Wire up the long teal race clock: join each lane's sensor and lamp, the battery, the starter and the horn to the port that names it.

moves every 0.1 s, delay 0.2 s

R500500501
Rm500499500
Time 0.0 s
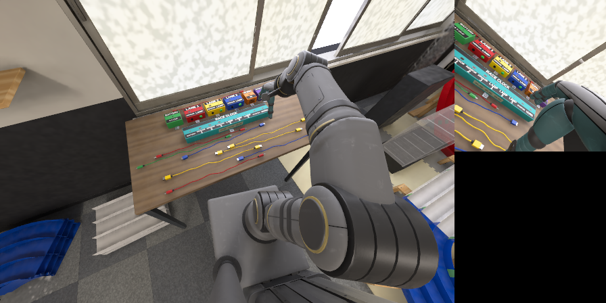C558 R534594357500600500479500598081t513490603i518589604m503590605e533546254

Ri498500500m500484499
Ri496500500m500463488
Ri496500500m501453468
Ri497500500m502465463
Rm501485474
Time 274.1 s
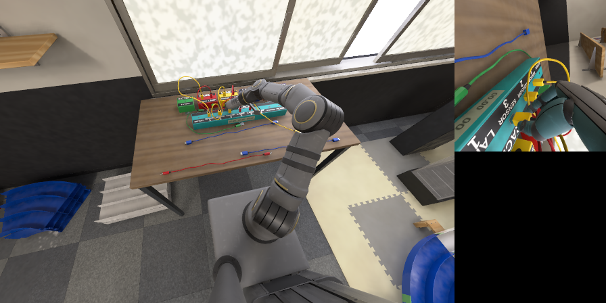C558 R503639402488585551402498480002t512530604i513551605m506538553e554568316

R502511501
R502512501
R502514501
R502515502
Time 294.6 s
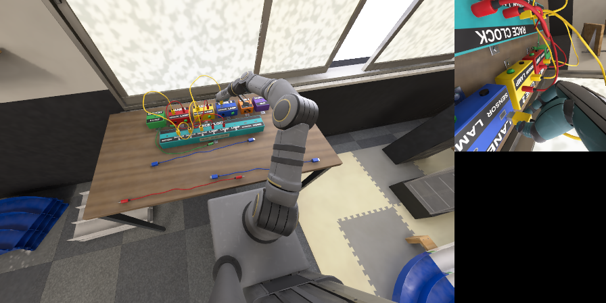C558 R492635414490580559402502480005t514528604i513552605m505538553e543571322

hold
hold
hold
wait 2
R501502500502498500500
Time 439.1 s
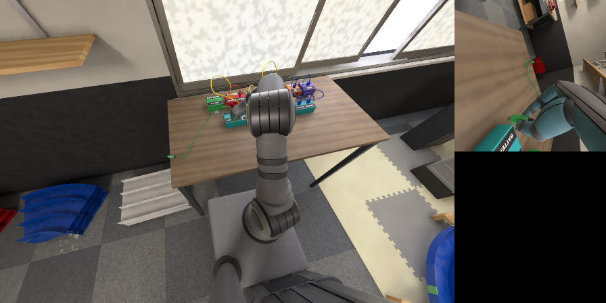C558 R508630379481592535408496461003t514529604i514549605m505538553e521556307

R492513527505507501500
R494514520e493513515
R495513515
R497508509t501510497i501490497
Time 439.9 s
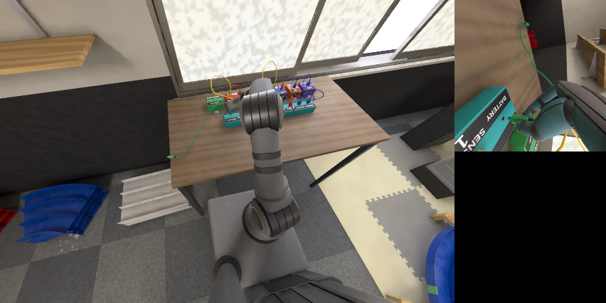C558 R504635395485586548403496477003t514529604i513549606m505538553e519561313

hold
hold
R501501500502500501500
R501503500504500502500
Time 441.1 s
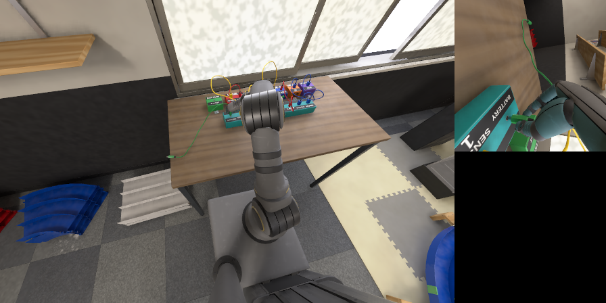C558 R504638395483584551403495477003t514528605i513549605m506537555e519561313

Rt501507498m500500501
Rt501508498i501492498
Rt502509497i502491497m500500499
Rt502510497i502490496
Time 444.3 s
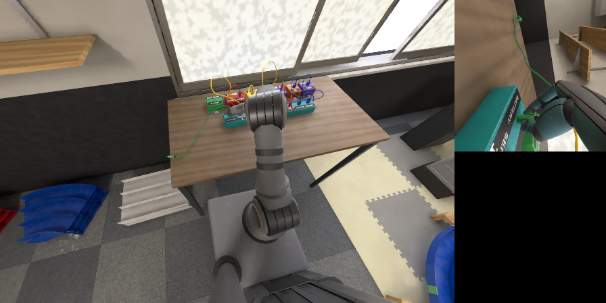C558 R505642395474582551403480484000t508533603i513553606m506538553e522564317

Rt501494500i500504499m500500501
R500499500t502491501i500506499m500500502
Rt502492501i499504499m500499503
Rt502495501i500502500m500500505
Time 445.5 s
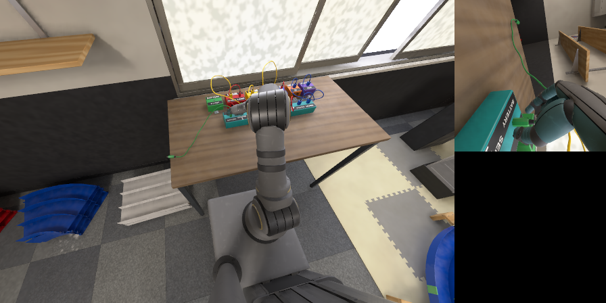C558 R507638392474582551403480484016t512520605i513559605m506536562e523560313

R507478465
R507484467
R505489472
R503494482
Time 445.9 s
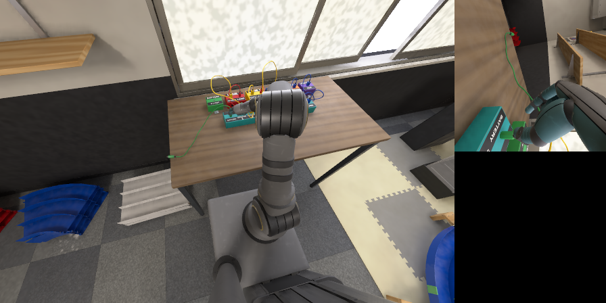C558 R509629382475582551403480484016t512520605i513559605m506536562e525552303

hold
hold
R501500500
hold
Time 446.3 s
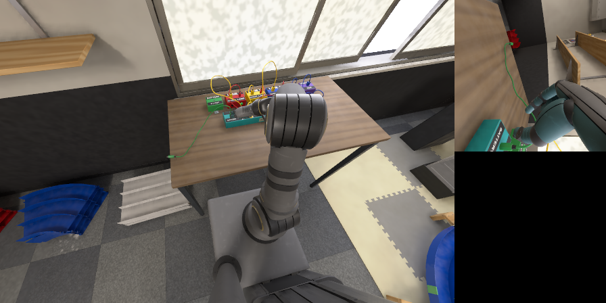C558 R510626375474582551403480484016t512520605i513559605m506536562e528549295

B500499500
B504491500
B512478500
B519464499
B522457499
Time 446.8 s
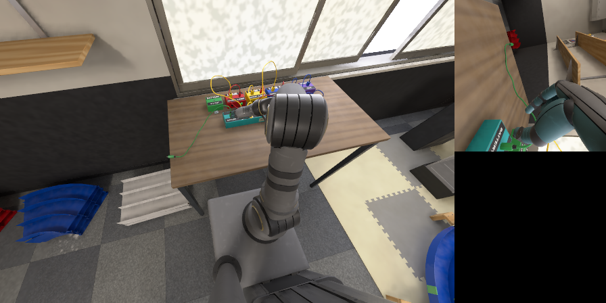C558 R511626375475582551403480484016t512520605i513559605m506536562e528549296

B520459499
B515469500
B508484500
hold
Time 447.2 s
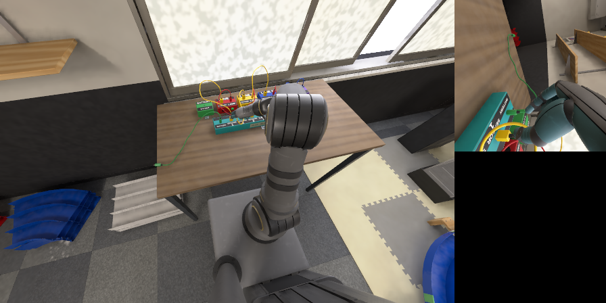C558 R510627374474582550403480484016t512520605i513559605m506536562e527549295

hold
hold
hold
R495498497497506499500
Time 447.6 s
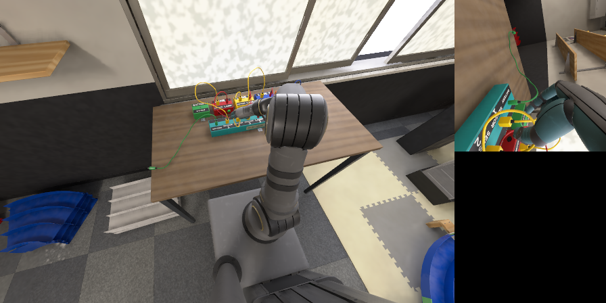C558 R510626374474582550403480484016t512520605i513559605m506536562e528549296

R487497493494512499500
R479495488489519498500
R474494486486524499500
R471492484484527499500
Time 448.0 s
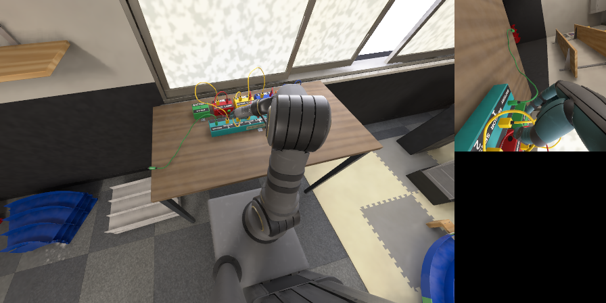C558 R509626373478584549403480490016t512520605i513559605m506536562e528548292

R469492483484528501500
R469492483483529502500
R469493483483529504500
R469493483483529505500
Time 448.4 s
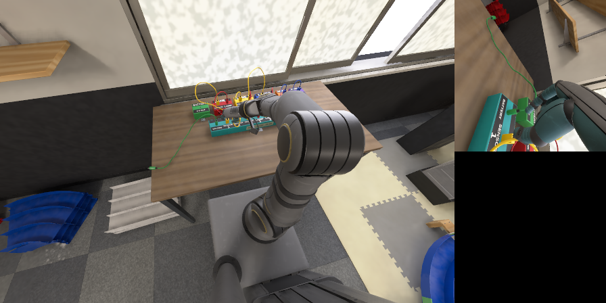C558 R500624368492592539404482522016t512520605i513559605m506536562e531544280

R468493483484528507500
R467493482484528510500
R467494482484528512500
R466496481484528514500
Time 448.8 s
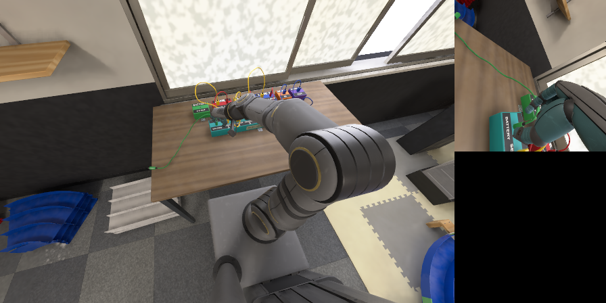C558 R489622361497598522418486556016t512520605i513559605m506536562e534544273

R465498480485527515500
R463503478485526517500
R461507477486525519500
R457514477486524521500
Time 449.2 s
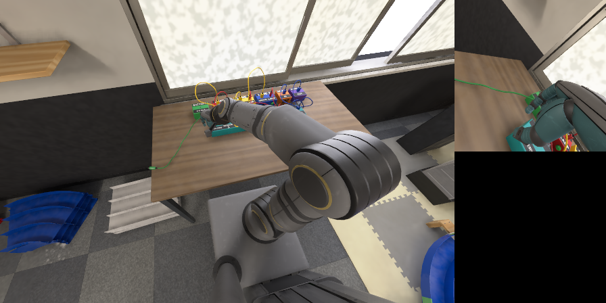C558 R477621354487599506442488581016t512520605i513559605m506536562e533544269

R454519476488522523500
R451524475489520525500
R449527473490518527500
R448530471491516528500
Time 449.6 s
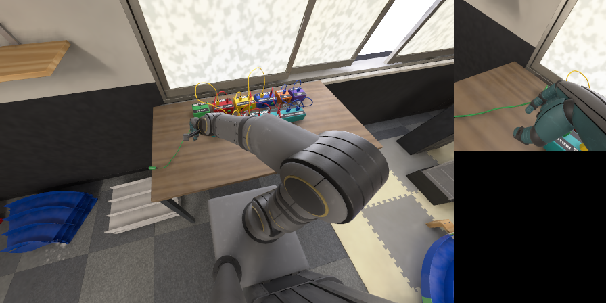C558 R462624346465594498470491595016t512520605i513559605m506536562e529544269

R448532468492514529500
R453533466494511529500
R459533466495509527500
R469530470497507523500
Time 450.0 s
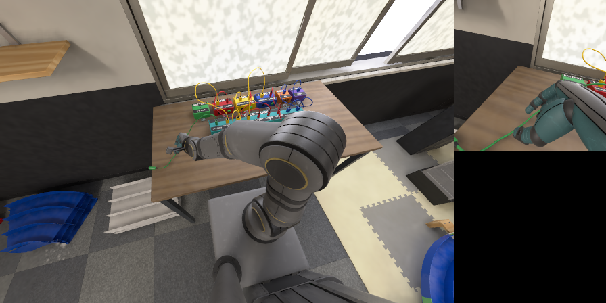C558 R444634337437578498492496600016t512520605i513559605m506536562e523545280

R478525476498506518500
R489516486499503512500
hold
R500501499500500502500
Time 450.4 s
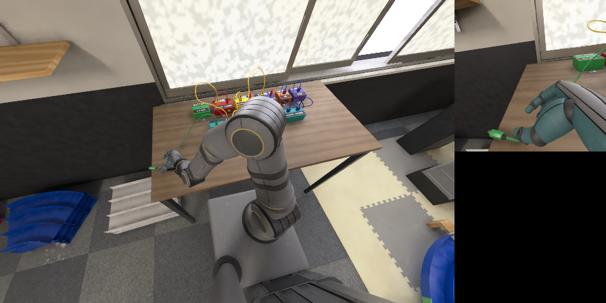C558 R431644326418557502502500600016t512520605i513559605m506536562e511552295

hold
hold
R493504501500499500500t501504500i500498500
R486508502t501503500
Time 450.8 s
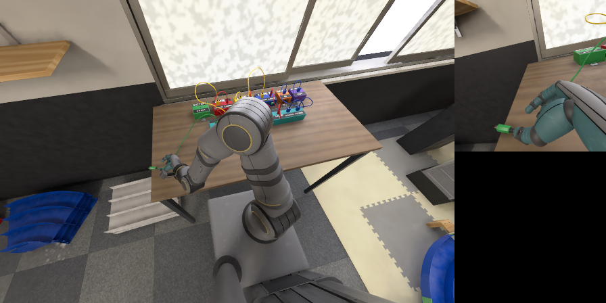C558 R430646324415553502503500600016t512520605i513559605m506536562e508555298

R478514502500498501500t501507499i501494499m500500499
R476516502500497501500t500501500i500499500m500500501
R477517502t500505499i500495499m499500500
R481516502500498500500t499499500i499500500m500500501
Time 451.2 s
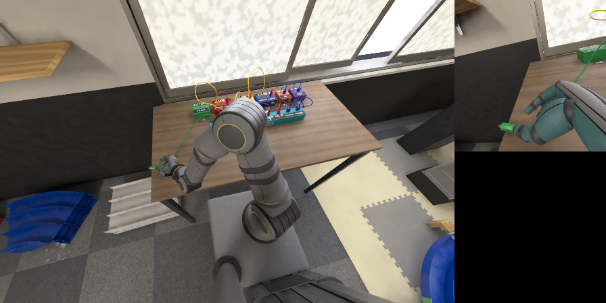C558 R426648325415553501502500600011t513523604i513556605m506536562e505558301

R486513501t500503499i500498499
R491509500500499500500t500498501i500501501
R496505500
hold
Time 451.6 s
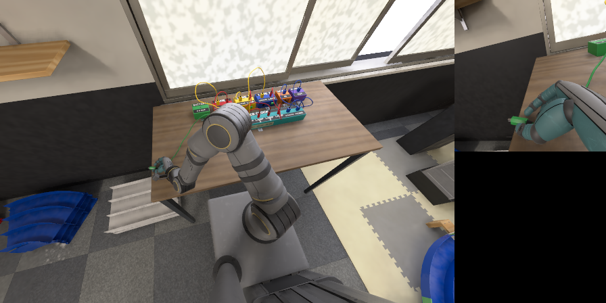C558 R419654325415552499499500600007t513526604i513554605m505536562e499564305

hold
Rt498502500i499498500
Rt498505500i499495500
Ri500495500
R500502500t499506500i500493500
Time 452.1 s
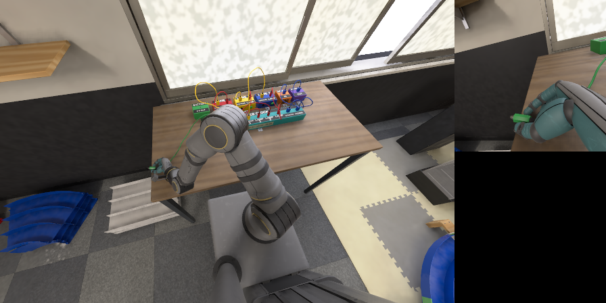C558 R417655325415552499499500600007t514526605i513554606m506536562e498565306

Ri501492500
Rt500506498i501493498m500500499
Rt500511496i502488495m500500498
Rt500516494i502484493m500500497
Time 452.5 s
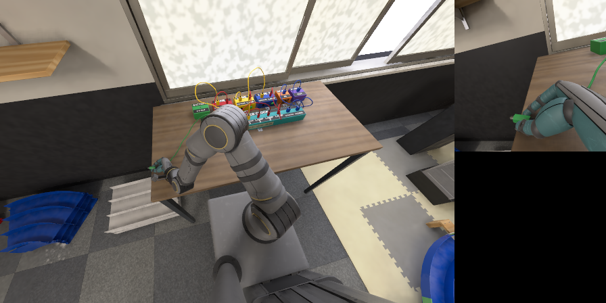C558 R417654325415552499499499600002t514529606i513551607m506536562e498565306

R500500500m500500497
R501489500t500516494i502483494m500500497
R501478500m500500497
R501467500t501514495i503486495
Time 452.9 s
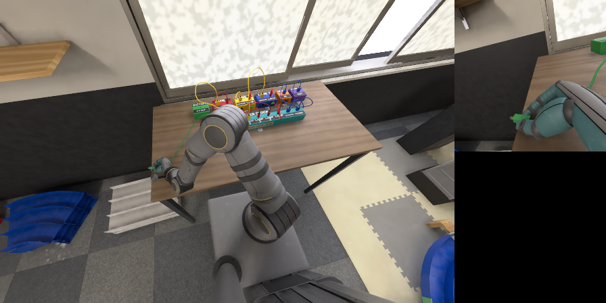C558 R417654325415552499499499600001t514530605i513550606m506537560e498565306

R501465500t500509497i502490496m500500497
R501474500t500508498i501491497
Rm500500498
Rm500501499
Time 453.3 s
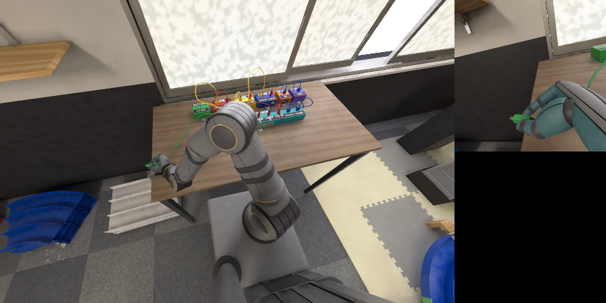C558 R417646325415552499499500600001t513530605i514550606m506537556e503559301

Rt501509497
hold
hold
hold
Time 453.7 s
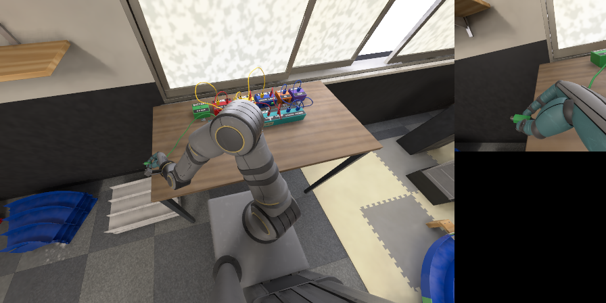C558 R417643325415552499499500600002t513530605i513550606m506537554e505557299

R501499502
hold
hold
hold
hold
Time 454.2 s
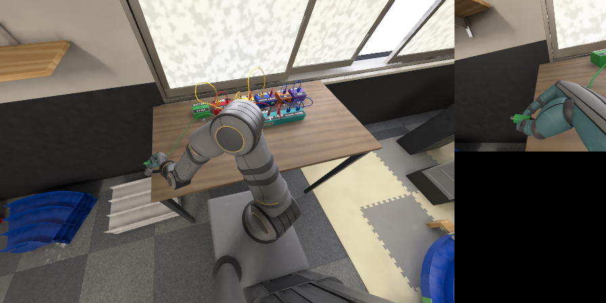C558 R417642325415552499499500600002t513530605i513550606m506538554e505557299

R511494509500497498500
R522488519500493495500
R536481531501489489500
R544478536502487484500
R547476538504486479500
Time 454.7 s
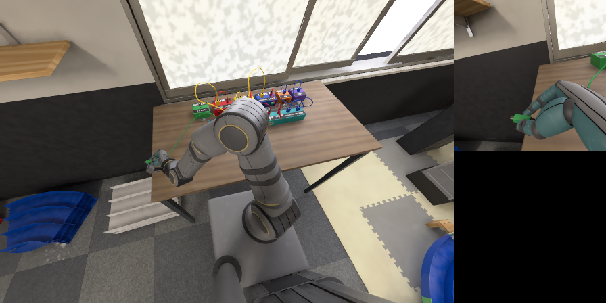C558 R420641328416554496496500600002t513530605i513550606m506538554e508555298

R546478536505487475500
R542479534507488471500t501511497i502489497m500500499
R537481530509490468500t501512496i502487496
R532483527510491467500t502513496i503486495
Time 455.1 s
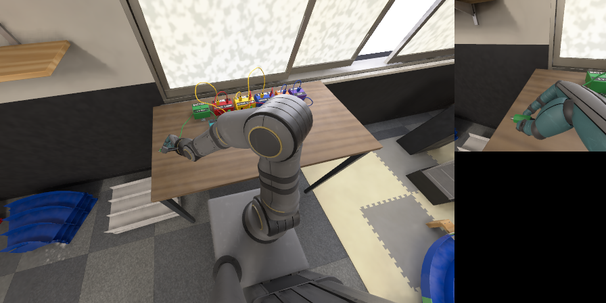C558 R435634339431571486480499598002t513530605i513550606m506538554e521548290

R527485523511492466500t502515495i503484494
R524486520512493466500t502516494i503483493m500500499
R522486519513493467500
R521487518514494467500
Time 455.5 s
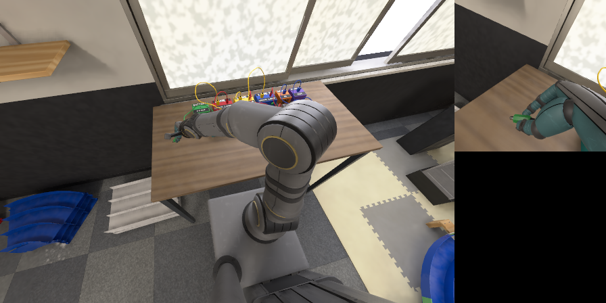C558 R447629348463592489468498595001t514530605i514550606m506538554e524546285

R519490517514494467500i501484494
R518492516515495468500
R516493516515495469500
R514495518515496471500
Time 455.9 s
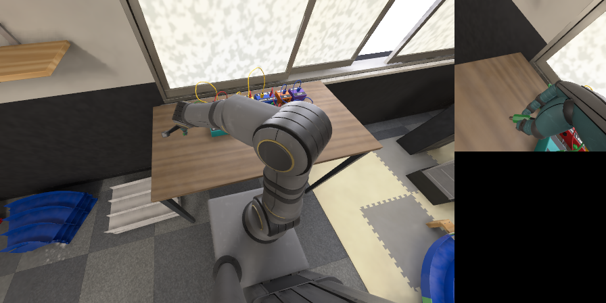C558 R456625355502600503460498592001t514530605i514550606m506538553e522546285

R512497522513496474500
R507501530511497480500
R503504538508498486500
R499507546505499492500t502514495i503485494
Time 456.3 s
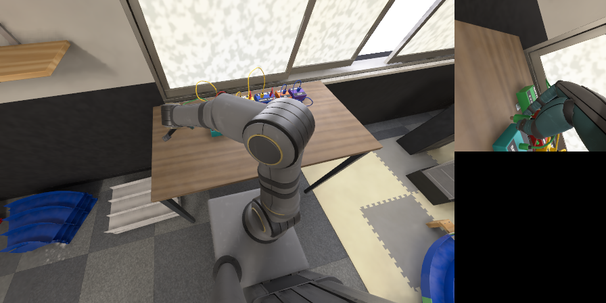C558 R462623361535591521454498589001t514530605i513550606m506538553e519548289

R496509551502499496500t502513496i503486495
R494511555t502514495i503485494
R493512556t502516494i502483493
R493512557
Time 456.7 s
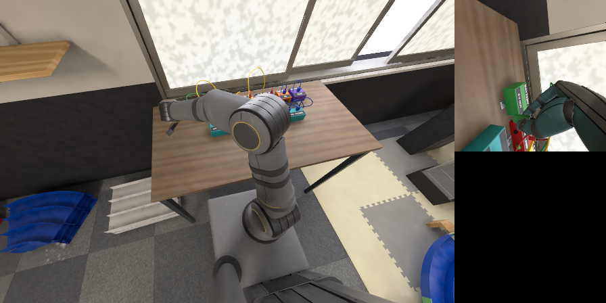C558 R462625376547584527453498588001t514530605i514550606m506538553e513553298

R493512556
R495512553
R497513548
R502513540
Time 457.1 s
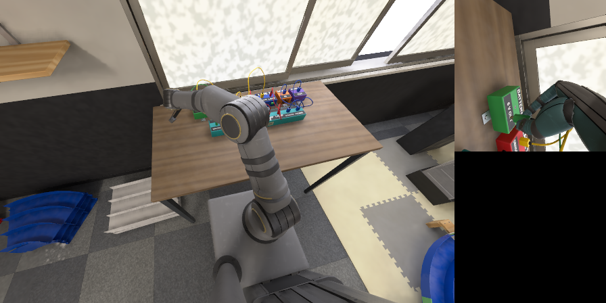C558 R460629395547584527452498588001t514530605i513550606m506538553e508563311

R507513531e499524518
R510512521e504515513
R511510513t501514495i503486495
R507506507t500509497i501491497
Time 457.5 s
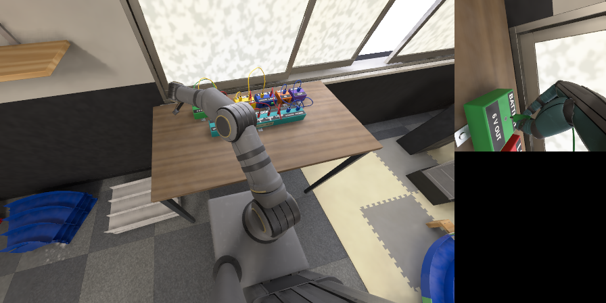C558 R460633409547584527452498588001t514530605i513550606m506538553e505574319

R504503503t500508498i501492498
Rm500500501
hold
Ri501491497
